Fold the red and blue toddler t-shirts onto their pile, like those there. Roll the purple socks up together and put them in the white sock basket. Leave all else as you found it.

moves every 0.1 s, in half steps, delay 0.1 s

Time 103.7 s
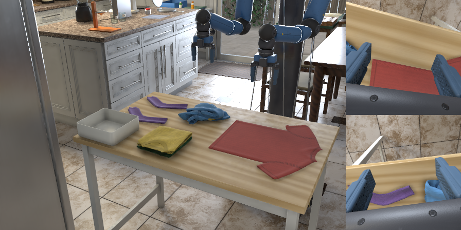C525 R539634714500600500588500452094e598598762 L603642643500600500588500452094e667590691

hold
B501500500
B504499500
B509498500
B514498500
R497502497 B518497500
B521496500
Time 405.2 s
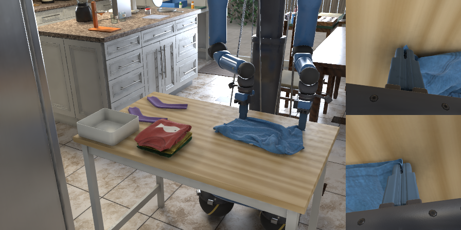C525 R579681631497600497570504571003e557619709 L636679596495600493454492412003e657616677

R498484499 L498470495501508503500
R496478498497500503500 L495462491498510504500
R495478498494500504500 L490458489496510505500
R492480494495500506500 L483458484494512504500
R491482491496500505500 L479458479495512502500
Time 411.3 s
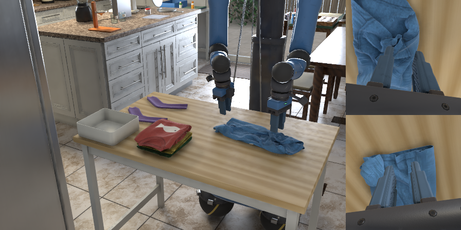C525 R555664613512599512569483570026e555615685 L597660557500600501425500434030e635611627

R533502465484502502523 L526500511504504506489
R538504460481502503500 L530502516506504507500
R538506460481502503511 L529504518506504505484
R536508463479502502500 L528506517506504505500
R534508463480502500507 L523506517506504507495
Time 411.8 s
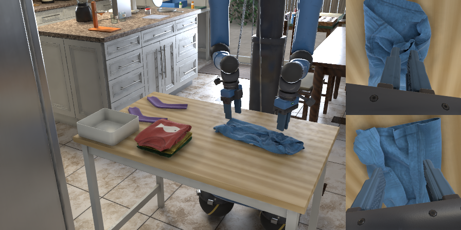C525 R564665604510599497571495571060e557615685 L604661561495600505422500437014e639613629

R533508465483502494500 L520506520508506508500
R532510464483500488507 L519508522509508509500
R531512466484500486500 L517510521509508510500
R530514467485500485506 L518512519507508510491
R532518468483500484500 L516516518507508510500
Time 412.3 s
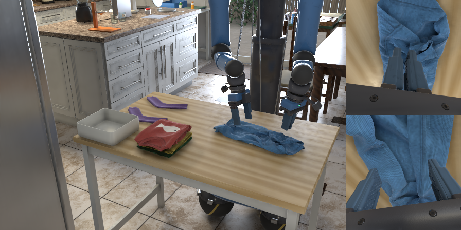C525 R573668594518597481571500570079e559615685 L609663566487598513419497442002e643615633

R528522471485500485500 L512518518507506510500
R527532475491500491500 L508526517
R521538477 L507534514
R515536487 L499532506
R506528496 L493524501
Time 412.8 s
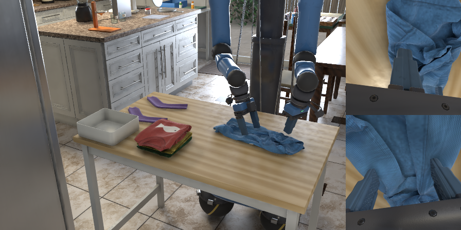C525 R580677586526593473571500570080e559615682 L612671570483597517417495445000e646616636

R500516500 L494514499
hold
R499502502 L500498500500500500500
hold
hold
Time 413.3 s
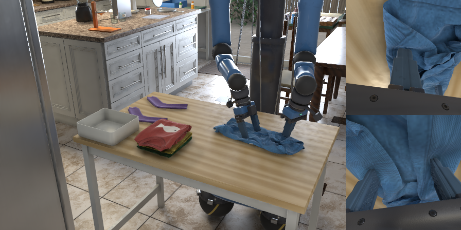C525 R580680586526593473571501570080e559614681 L611673570483597517417495445000e645616636

L483502494
L467502492
L463502490
L465504491
L468502492
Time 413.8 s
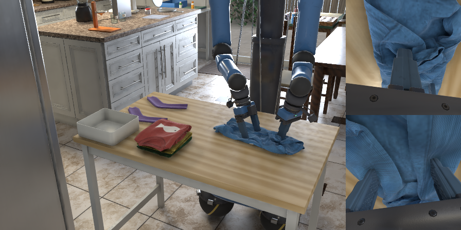C525 R580680586526593473571501570080e559614681 L604674568483597517417495445000e643615633

L472502494
L474502495
L476502496
L476502494
L476504494
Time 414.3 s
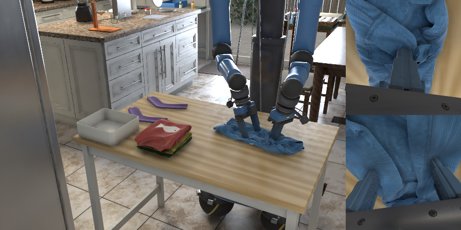C525 R580680586526593473571501570080e559614681 L596674567483597517417495445000e639613629

L475504493
L475504491
L476506489
L477506492
L485504495
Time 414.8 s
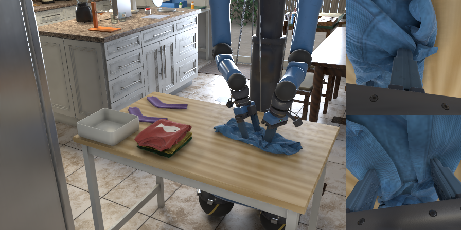C525 R580680586526593473571501570080e559614681 L590676565483597517417495445000e636612626

hold
hold
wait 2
L504502500
L508506501
L514506504
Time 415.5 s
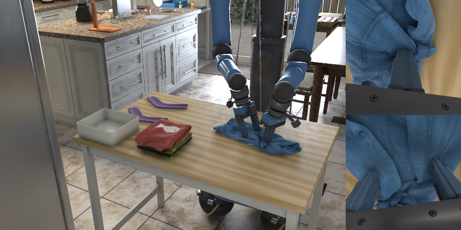C525 R580680586526593473571501570080e559614681 L589676564483597517417495445000e635611625

L517502506
L521500507
L525502509
L525502509
L523500508
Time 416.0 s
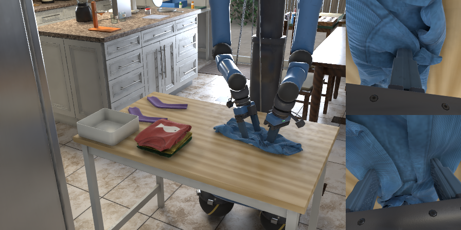C525 R580680586526593473571500570080e559614681 L594677566483597517417495445000e638613628

L520500509
L518500508
L512498503
hold
hold
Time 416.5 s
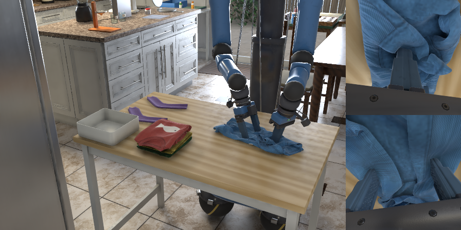C525 R580680586526593473571501570080e559614681 L599677568483597517417495445000e641614631

L500500500
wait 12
L515500507
L527500512
L526502511
L516502507
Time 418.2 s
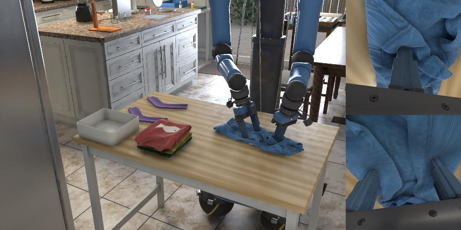C525 R580680586526593473571500570080e559614681 L602677569483597517417495445000e642615633

L507506503
L502506501
L501488498
L503466499
L507452494499494497500
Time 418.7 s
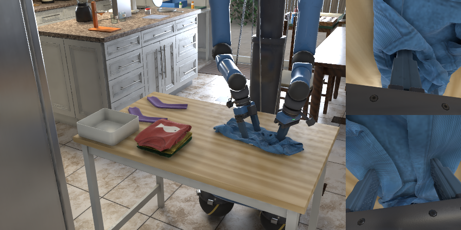C525 R580680586526593473571500570080e559614681 L605677570483597517417495445000e643615634

L513448490497490492500
L519448482495488491500
L523454477497486492510
L527462473497484492507
L532470468497482492508
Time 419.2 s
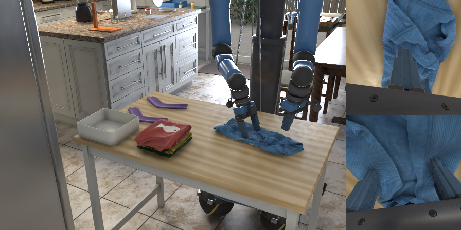C525 R580680586526593473571501570080e559614681 L609664566487598513422498437000e643615634

L536476463497482492500
L539478456497482492506
L543484449497482492500
L541490448496484494500
L525494468497490497500
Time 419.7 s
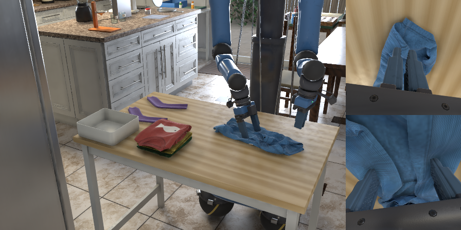C525 R580680586526593473571501570080e559614681 L619657555492599508434501425010e644613626

hold
L500500500
hold
hold
hold
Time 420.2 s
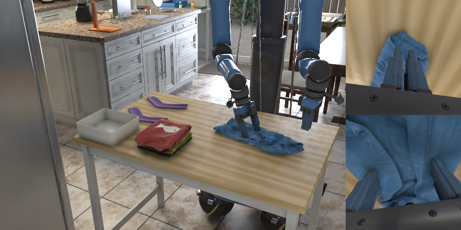C525 R580680586526593473571501570080e559614681 L622656551493600507437501422010e644612624

R499502502503488503500
R499504502506478507500
R497504501507474510500
R497504501507472510500
R497504501509472510500
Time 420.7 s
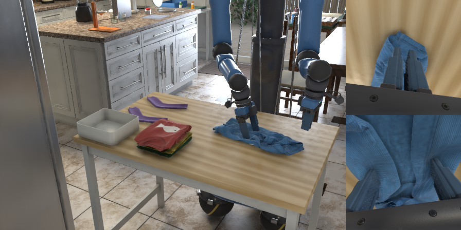C525 R580680586525595482557501582080e560612676 L622656551493600506437501422010e644612624

R497504501509472510500
R497504501506472511500
R497504501504472511500
R497504503504472511500
R495504502504472511500
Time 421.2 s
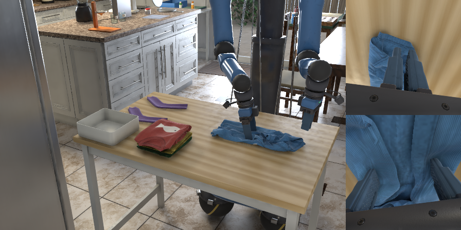C525 R579680586520598492537501593080e561610670 L622656551493600507437501422010e644612624

R495504502504472511500
R495504502503472512500 L500500500
R495504502501472512500
R495504502501472512500
R495504502500472511500
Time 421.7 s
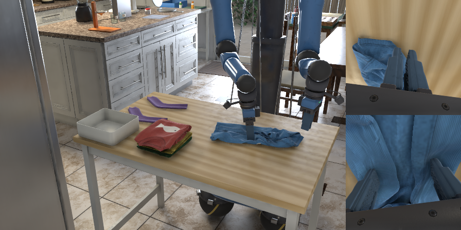C525 R578681587511599498512501599080e562608666 L622656551493600507437501422010e644612624

R495506502500472511500
R494506504501472513500
R494504504500472511500
R492504503499472506500
R492504503501472503500
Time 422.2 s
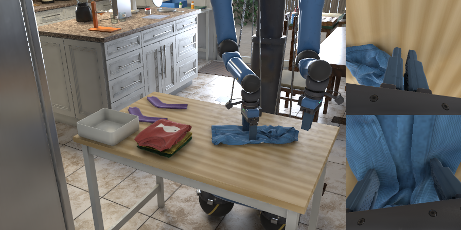C525 R577681587501600500486501599080e564607665 L622656551493600507437501422010e644612624

R492504503499472502500
R492504503500472500500
R492504503500472500500
R492504503500472500500
R491504505500472500500
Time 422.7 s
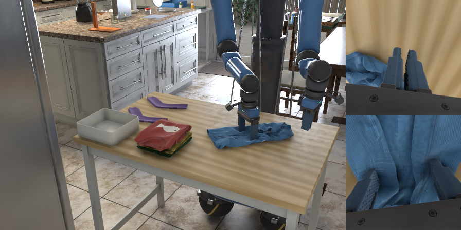C525 R575681587500600500461501592080e564607665 L622656551493600507437501422010e644612624

R489504504500472500500
R489504504500472500500
R491504505500472500500
R491504505500472500500
R489504504500474500500
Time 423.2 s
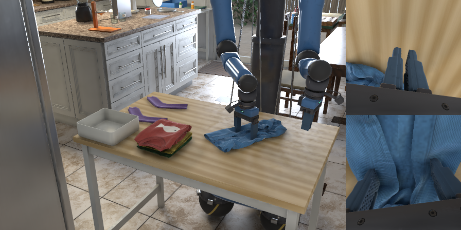C525 R573681588501600500439501579080e563608666 L622656551493600507437501422010e644612624

R490504502500472500500
R490504502500472500500
R489504504500472500500
R489504504500472500500
R489504504500472500500
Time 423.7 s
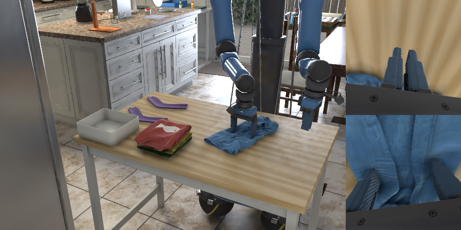C525 R571681588501600500421501561080e562608666 L622656551493600507437501422010e644612624

R489504504500474500500
R492504503500484500500
hold
hold
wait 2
R497504501500492500500
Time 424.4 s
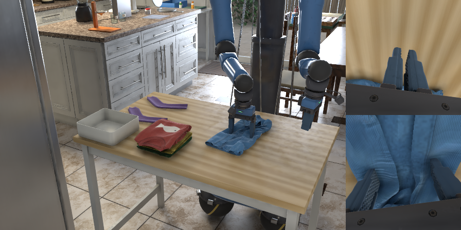C525 R569681589501600500413501549080e561608667 L622656551493600507437501422010e644612624

R497504503500484500500
R497504503500482500500
R497504503500482500500
R495504502500482500500
R497504503500484500500
